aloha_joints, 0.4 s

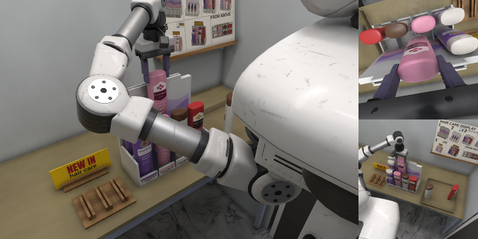R joints -42 109 67 98 66 108 126, 689 -90 356, 0 -1 -100, 17 99 -1, 62. Torso joints 688. Base. Camera 118 397 701, 57 -59 -57, -72 -70 0
[-0.729, 1.910, 1.169, 1.705, 1.157, 1.893, 2.198, 0.57, 0.688, 0.000, 0.000, 0.000]

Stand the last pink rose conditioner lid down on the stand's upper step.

[-0.793, 1.938, 1.190, 1.704, 1.133, 1.867, 2.263, 0.51, 0.688, 0.000, 0.000, 0.000]
